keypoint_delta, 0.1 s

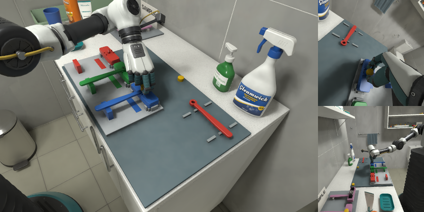R -29 408 487, 1 100 0, 40 -1 -92, 17, tips 13 30 124, 25 61 125, 6 65 125, -11 43 56, -22 42 51. Base. Camera 485, 3 71 70, 100 -4 0

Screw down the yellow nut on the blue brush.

R499502499494500510502500489t501493500i500509500m500508500r500499502l501499501
